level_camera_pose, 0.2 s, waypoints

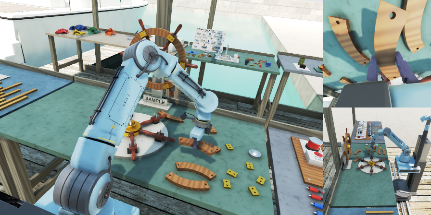R 206 573 766, 0 100 0, -46 0 -89, 35. Base. Camera 651, 4 48 88, 100 -8 0
R552643442500600500454500411035 B500500500

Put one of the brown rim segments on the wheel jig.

R543636452500600500432500426000
